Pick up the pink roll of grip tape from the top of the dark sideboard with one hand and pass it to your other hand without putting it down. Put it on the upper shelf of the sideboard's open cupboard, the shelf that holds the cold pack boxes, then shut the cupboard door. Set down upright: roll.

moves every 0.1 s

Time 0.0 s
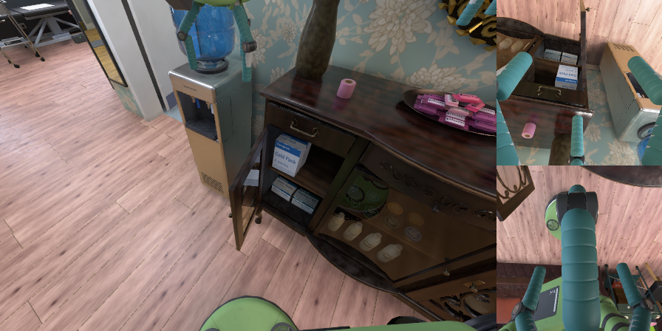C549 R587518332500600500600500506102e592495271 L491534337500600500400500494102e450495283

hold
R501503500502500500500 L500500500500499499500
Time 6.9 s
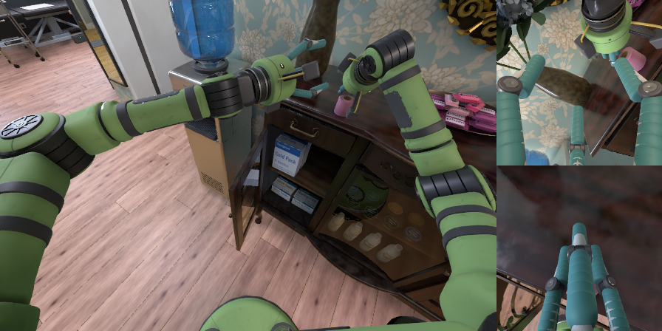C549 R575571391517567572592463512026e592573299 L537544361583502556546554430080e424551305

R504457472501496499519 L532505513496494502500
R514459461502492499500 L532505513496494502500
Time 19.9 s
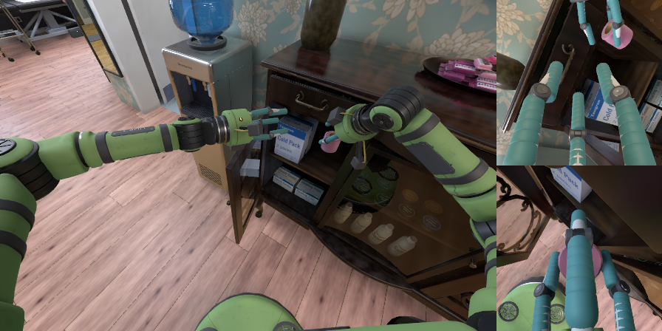C549 R561596364493578562579466551054e609577281 L517576355592512537526550417040e408557298

R505572519501520500500 L425519508e460492473
R505572521501522501500 L426520509500501501478e464493473
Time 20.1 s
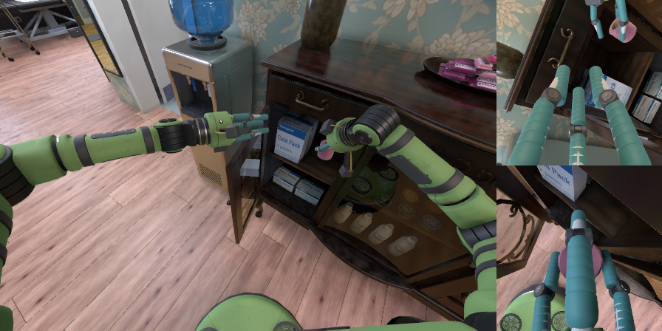C549 R562607366500578563584466542054e607582280 L505579356592513536526550417023e401556294

R505571523501523502500 L426520509e469495475
R504571524501524502500e469534508 L432525508500501501485e475499478
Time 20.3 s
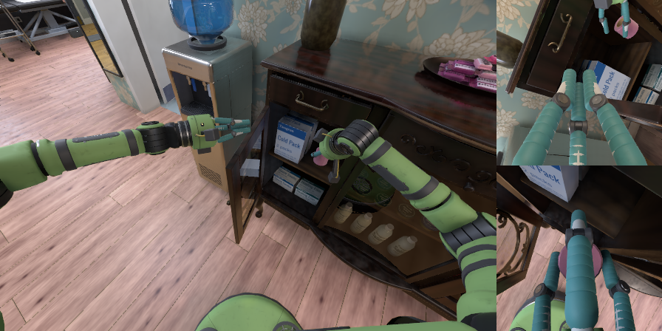C549 R563617370506578563589467532054e604587281 L494582358592513536525550417007e396555290

R505571525501524502500 L441532505500501502500e482503483
R505569526500524501500 L456542503500502504500
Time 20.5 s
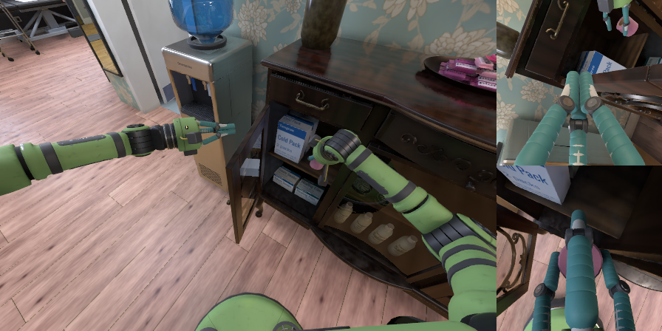C549 R563625373512577562592468523054e599592282 L487584358593513536525550417002e393555286

R506570526499523501500 L472554500500503506500
R508565527499521501500 L485555498501504507500
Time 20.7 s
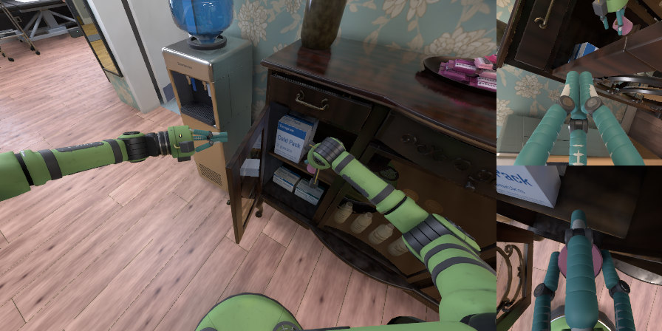C549 R565638378520578559595469509054e592596285 L481594359593516534521551417002e392557286

R512558529499517501500 L494548497501504506500
R517546532499513500500 L498534498
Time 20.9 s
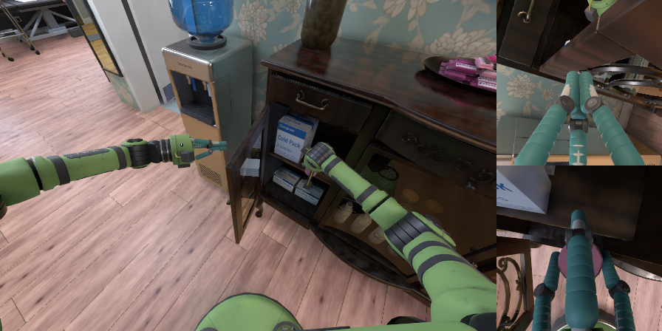C549 R566648382525578557595469500054e586599287 L480602358593519532518552417002e393560286

R523533536 L499519498500501503500
R526522538500504500500 L500508499
